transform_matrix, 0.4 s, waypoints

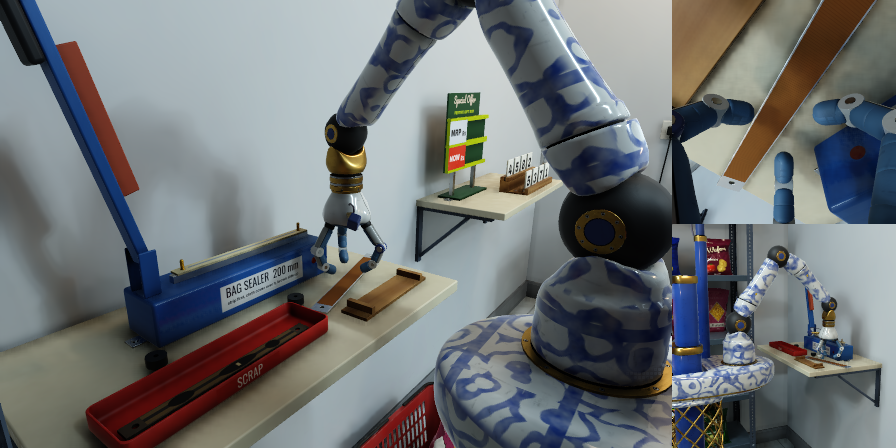R 482 -53 874, 0 1 -100, 96 28 0, 53, tips 0 -35 136, 30 17 135, -29 17 135. Base. Camera -2 558 1194, 61 -74 -29, -77 -64 -1
matrix: -0.281 0.960 -0.003 0.482 0.960 0.281 0.011 -0.053 0.011 0.000 -1.000 0.874; gripper: 0.053; thumb: 0.000 -0.035 0.136; index: 0.030 0.017 0.135; middle: -0.029 0.017 0.135
base: 0.000 0.000 0.000

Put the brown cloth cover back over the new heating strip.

matrix: -0.279 0.960 -0.002 0.482 0.960 0.279 0.012 -0.053 0.012 0.002 -1.000 0.848; thumb: 0.000 -0.034 0.136; middle: -0.030 0.017 0.135
